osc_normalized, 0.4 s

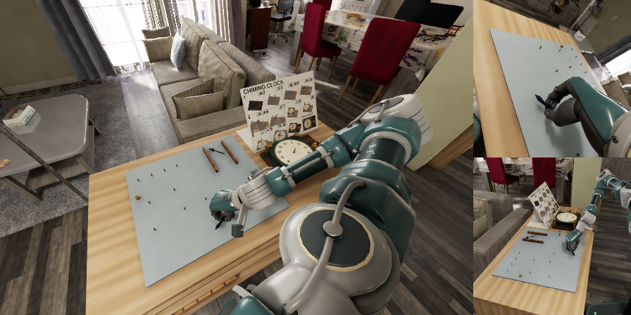R 316 -237 53, -1 0 -100, 94 33 -1, 6, tips 15 35 124, 23 57 126, 7 55 126, -10 41 58, -22 40 53. Base. Head -49 47. Camera 104 -65 643, 45 -51 -73, -75 -66 0

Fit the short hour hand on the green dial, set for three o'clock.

[0.029, -0.287, 0.048, 0.004, -0.002, -0.455, 1.00, 0.000, 0.000, 0.000, 0.000, 0.000, 0.000, 0.000, 0.000, 0.000, 0.000, 0.000, 0.000, 0.000, 0.000, 0.000, 0.000, 0.000, 0.000, 0.000, 0.000]
